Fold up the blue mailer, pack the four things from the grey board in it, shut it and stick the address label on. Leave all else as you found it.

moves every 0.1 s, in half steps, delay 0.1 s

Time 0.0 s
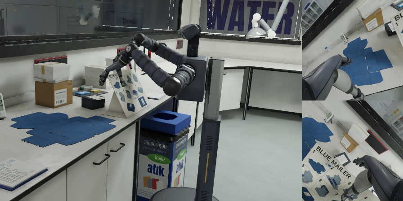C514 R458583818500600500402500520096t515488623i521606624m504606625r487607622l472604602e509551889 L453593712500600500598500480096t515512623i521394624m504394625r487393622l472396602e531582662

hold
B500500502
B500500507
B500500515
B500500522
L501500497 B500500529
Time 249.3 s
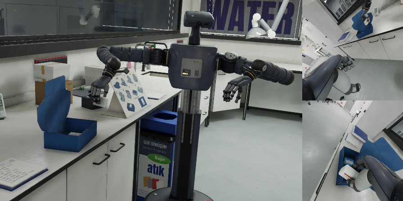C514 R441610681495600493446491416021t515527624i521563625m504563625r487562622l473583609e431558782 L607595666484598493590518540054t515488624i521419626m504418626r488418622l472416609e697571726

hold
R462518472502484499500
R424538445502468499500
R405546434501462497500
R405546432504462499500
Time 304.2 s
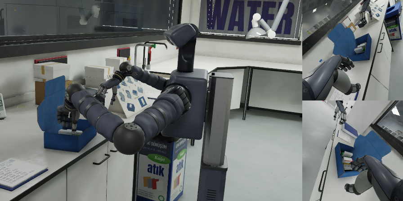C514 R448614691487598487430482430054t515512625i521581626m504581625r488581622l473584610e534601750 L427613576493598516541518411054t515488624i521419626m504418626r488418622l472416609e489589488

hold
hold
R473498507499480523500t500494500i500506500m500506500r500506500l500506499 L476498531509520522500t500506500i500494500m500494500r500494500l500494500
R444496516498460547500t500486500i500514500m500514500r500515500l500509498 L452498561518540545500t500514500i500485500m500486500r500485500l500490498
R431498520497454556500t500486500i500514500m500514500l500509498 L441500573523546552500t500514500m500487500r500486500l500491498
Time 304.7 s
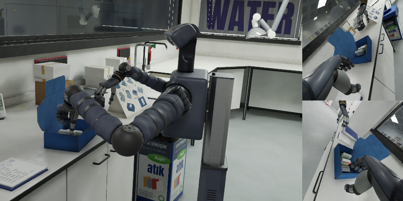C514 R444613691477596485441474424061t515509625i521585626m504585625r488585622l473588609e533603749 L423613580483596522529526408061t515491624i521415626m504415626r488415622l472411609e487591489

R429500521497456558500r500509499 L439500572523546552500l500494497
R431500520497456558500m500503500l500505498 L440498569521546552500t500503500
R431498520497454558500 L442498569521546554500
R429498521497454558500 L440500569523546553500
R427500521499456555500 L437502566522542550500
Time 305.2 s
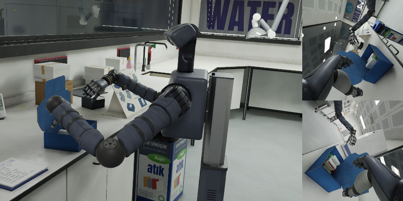C514 R424611697441572464498454411085t515497625i521596626m504597625r488597621l473597606e522618740 L406611601458573554470545416084t515503624i521404626m504404626r488403622l473406607e474608504

R427502515501468542500 L436502556517532539500
R429500508502480525500 L436500543509520527500e450504579
R434498502501492510500 L439496532504508513500e455484563
R439498500 L442498523501502504500
R463500501 L464500512
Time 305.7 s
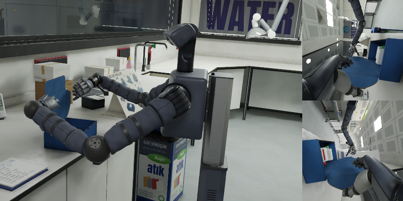C514 R404611699434555449529457415085t515497625i521596626m504597625r488597621l473598606e499617728 L389611615456555571442543431084t515503624i521404626m504404626r488403622l473406607e460615527

hold
R503500501501500502500
L504496501
hold
hold
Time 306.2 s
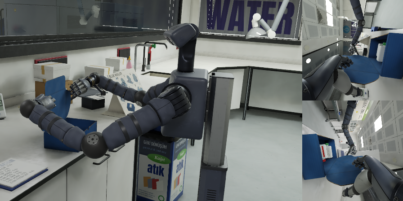C514 R401611699433555449530457415085t515497625i521596626m504597625r488597621l473598606e495614726 L386611616455555571442543431084t515503624i521404626m504404626r488403622l473406607e457613531

R498500501 L499502498
R495500491 L500500506
R489500478 L497498522
R485500471 L495500531
R486500475 L497502530
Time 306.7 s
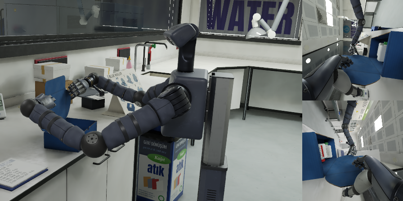C514 R399611696433555449530457415085t515497625i521596626m504597625r488597621l473598606e494614725 L385611619455555571442543431084t515503624i521404626m504404626r488403622l473406607e457613533

R493500479506508498500 L503502522494494502500
R505502484518518496500 L511502513482482504500
R516506484526526496500 L518504511474472504500l499497499
R517508480530532495500 L521508512470468505500
R514510479532534494500t501503501r500495500l500496502 L521510514468466506500t500495501i500501500r500506500l499501501
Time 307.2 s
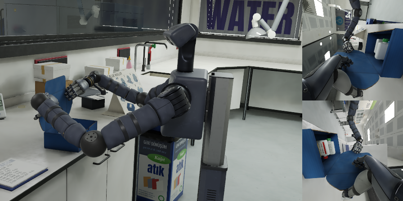C514 R399613692429563469515470406087t514494624i521596626m504597625r488597621l473598606e498617726 L387612623444563554453530417086t515505624i521404626m504404626r488403622l473405607e457612531

R514512477534534493500t501513502i500496501m500497500 L522512516466464507500t501487502i500505501m501502500r500506500
R514512477534536493500t501523502i500491501m500495500 L520512517466466507500t501472501i500512501m501506499
R514512477532534496500t501528502i500489501m500494500 L520512517466466505500t502456497i499520500m500511499
R513510475526526496500 L521510519474472504500t503452493i499521499m500511499
R512508477514516498500t502518499i500493500m500494500r500496500l500497501 L521508519486484502500t503470494i500512499m500506500
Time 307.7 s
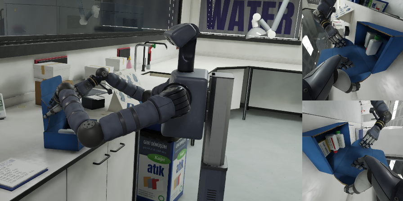C514 R403615688429570510485498401068t514507626i521588627m504592625r488592621l473594608e504615733 L391615625430570516479502402056t515485625i521417627m504411625r488409622l472407608e454602528

R512506477506508498500t501507498i500497499r500495500l500496502 L521504519494492500500t501489497i500503500l500501500
R512504473t501508498i500496499 L521500521t499511502i500493500m500498500r500502500l500502501
R510500474t500484499i500505499m500501500r500499500 L519500521t498527504i501486500m500497501r500503500l500503501
R508498479t499482499m500501500 L514500519t499529502i501486499m500497500r500503500e495496510
R514496498494502494500t499482499 L514498498502498493500t499524500
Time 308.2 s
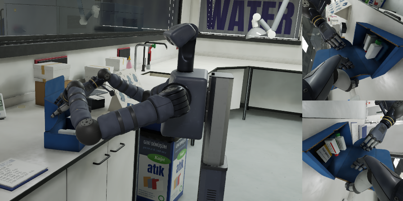C514 R406616682431570520477505403059t516511625i521584626m504587625r488588621l473588610e503615732 L397616630428569506487495401049t515480625i521418626m504414625r488411622l472409609e452601532

R531494530484506484500t499491499 L519494460507494481500t500515499m500499500
R544492540473512469500 L527492445514488466500t500509499i500499500
R550488526461520456500t500501500 L535488459522482449500t500502499
R548484512452524448500t501506501 L538486475526480437500t500496500
R544486507449524445500t501507501 L536488480527478433500t500494501
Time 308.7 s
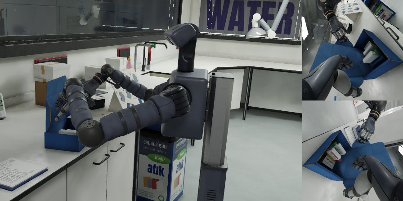C514 R417615687454588507465489407073t514499624i521587626m504587625r488588621l473588610e507613735 L405615622452587510499511401072t515499623i521412625m504413625r488412622l472410609e455600525

R538486500452526454500t500497501i500509500m500509500r500509500l500508497 L538498480524474438500t500493501i500506500m500505500r500505500l500506500
R530484490455534470500t500494500e530508514 L539510477521470447500t500494500
R519478475460544492500l499508497 L543538478513458460500t500495500m500505500r500505500l500504500
R506474458467556515500 L546572479498440480500t500495500
R492466448472560532500 L534584489493446492500t500493500i500504500m500502500
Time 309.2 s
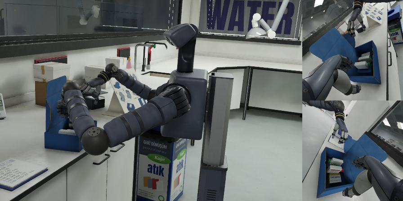C514 R426611684476595478436468430083t515498625i521595626m504596626r488596621l473595607e513614738 L416618617491598520533522408058t515491624i521418625m504418625r488417622l472416609e460604518

R483460447475554541500e516556470 L510572505497472499500t500498500i500501500m500501500
R472456450479546547500e491578440 L493558511498490501500
R462454453482542550500e475592407 L492544507m500499500
R460450454485542553500 L498530501i500499500
R462448453485542553500 L502518499
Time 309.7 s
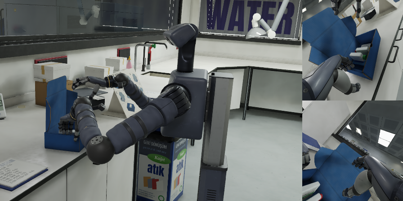C514 R417598669429568481436427478084t515497624i521596626m504596625r488597621l472598606e515632727 L419636617489598515556518419053t515487624i521419625m504420624r488418622l473416609e464611517

R460452454485542553500
R469470468491530537500
R484492484 Lm500500502
hold
hold
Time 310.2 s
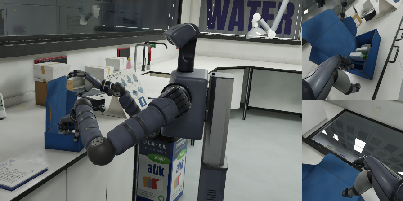C514 R410588661409541497459409499084t515497624i521596626m504596625r488597621l472598606e510649693 L419636617488598516556520419054t515487624i521419625m504419624r488418622l473416609e465612516

R496502501500500500500 Lm500499502
R495502497 L499516496m500499503
Re498498507
Re494484540
Re490468568
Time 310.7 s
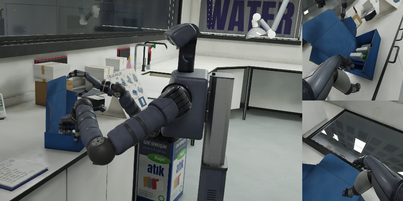C514 R410588661409541497459409499084t515497624i521596626m504596625r488597621l472598606e510649694 L419636617488598516556520419053t515487624i521419625m504419625r488418622l473416609e465612516

Re488458580 Lm500499502
Re487452578
Re486448574 Lm500498502
Re486442567
R496500499500500500500e486440561 Lm500498502
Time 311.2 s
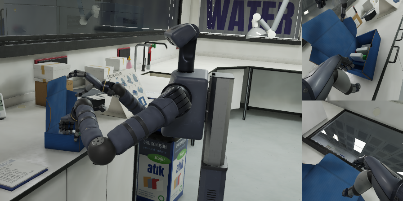C514 R410588662409541497459409499084t515497624i521596626m504596625r488597621l472598606e507638713 L419636617488598516556520419053t515487624i521419625m504419625r488418622l473416609e465612516

R467496502499500517500e491472524
R428492504500498538500e492522467
R415502502500496534500e486536444 Lm501498502
R423512503e480518456
R454518506e488508476 Lm500497502
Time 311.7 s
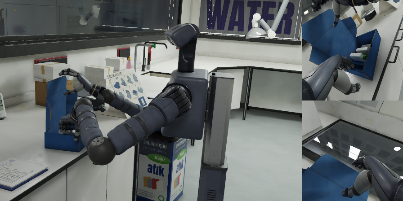C514 R396586662402522496478402499084t515497624i521596626m504596625r488597621l472598606e503635714 L419636617488598516556520419053t515487624i521419625m505419625r488418622l473416609e465612516

R485522507 L500518500
R501524502
R500520500
R499516498500500506500
R503512497500500515500
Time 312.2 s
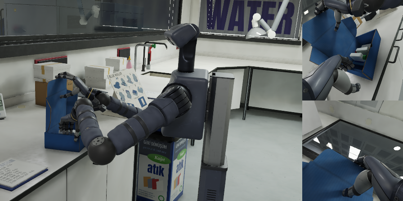C514 R394591663402520496480402499085t515497624i521599625m504596625r488597621l472598606e503638710 L419636617488598516556520419054t515487624i521419625m504419625r488418622l473416609e465612516

R505512496498500521500e524542450
R506516498497500524500i500495501e522534457
R506520498498500528500l500498501e512510492
R507522496498500532500i500494501e498490520
R513524494498498526500i500493501e501490523 Lm500498501
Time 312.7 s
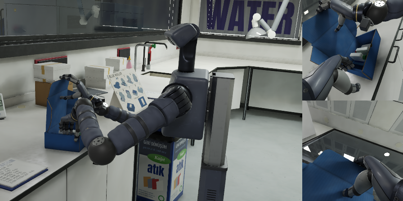C514 R397592662400498496502400499086t514497624i521600625m504596625r488597621l472599605e508645702 L419636616488598516556520420054t515487624i521419625m504418626r488418622l473416609e465612516

R519528494i500492501l500496502
R519534494 Lm500498501
R520542496499500496500i500490502r500498501l500494503 L497516499
R514554498499498490500i500488502r500497501l500493503
R510566499498498482500i500487502r500496501l500491504 Lm501500501
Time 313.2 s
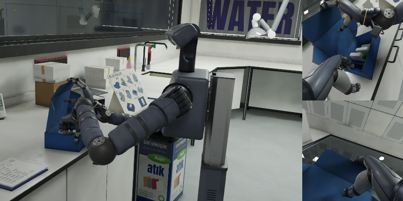C514 R404595660401489496511401499088t515497624i521602624m504597625r487600621l472601604e512645706 L420636616488598516556520420055t515487624i521419625m503416625r488418622l473416609e465612516

R506560500500500479500i500487502r500496501 Lm501501501
R508548499500500479500i500490501r500499500l500493503
R506540498498500482500i500493501r500501500 Lm500500502
R502536499500500485500l500498501
R498526501i500496501l499500500 L498516501
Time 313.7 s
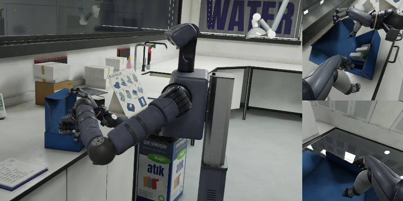C514 R407609660400506496494400500083t515497624i521593626m504596625r488596622l473592608e521650704 L419636616488598516556520419054t515487624i521419625m504418625r488418622l473416609e465612516

Ri500496501l500503499
R494494500501500502500i500496501l500505498
R490474501499500511500i500496501l500505498
R484460501499500515500i500497500
R482454502499500517500t500502500i500499500m500499500l500498501
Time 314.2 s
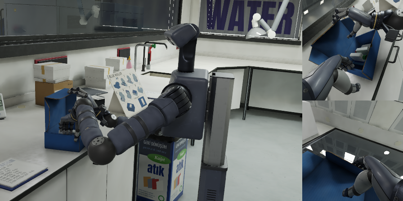C514 R407606660400502496498400500083t515497624i521593626m504596625r487597622l472597606e521649705 L419636617488598516556520419054t515487624i521419625m504419625r488418622l473416609e465612516

R519462508499498511500t500510500i500503499m500490500r500491499l500490503 L499500498
R574476521501498502500t500512500i500504499m500488500r500489499l500489503 L499478498
R578484548503496489500t500512500m500488500r500489500l500499500 L493456485506490505500
R546484578503490476500t500501500i500498500m500502499r500499500l500502500e571488553 L487442466518476517500m500500499
R522484589503486470500t500510500i500488501m500499500r500499500l500499500e553458580 L484442449525468526500
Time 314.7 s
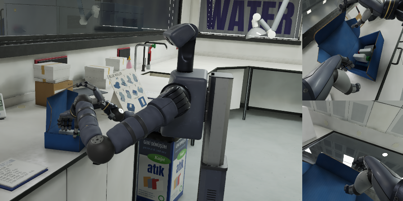C514 R417598668400503493497400499065t515510624i521596625m504584626r488585622l473589609e528648711 L418630614485597518560524423054t515487624i521419625m504418627r488418622l473416609e465610515

R517484593504484467500t501518498i500483500m500496499r500497500l500497501 L475442443529462531500
R513486601506484465500t500502500i500495500m500495500l500495500e546380632 L468442445532458534500
R497492602503498463500i500497499m500497500r500497500e527370611 L453442465529456539500
R470504596500520462500i500499500l499499500 L433442488523450545500
R442518594499540463500l500499500 L414444500520446548500e481580586
